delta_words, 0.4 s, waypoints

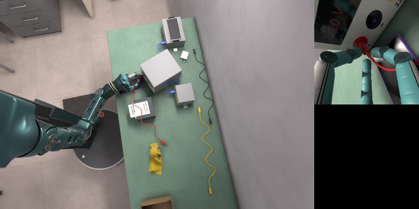R -125 1211 411, 70 54 46, -45 84 -30, 17, tips 0 -18 152, 16 9 152, -12 7 151. Base. Camera 1253, 0 98 19, 100 0 0

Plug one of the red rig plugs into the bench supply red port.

R left 5 up 6 near 3 tipaway 0 open 12t500496501i505503501m493504502 B500500500
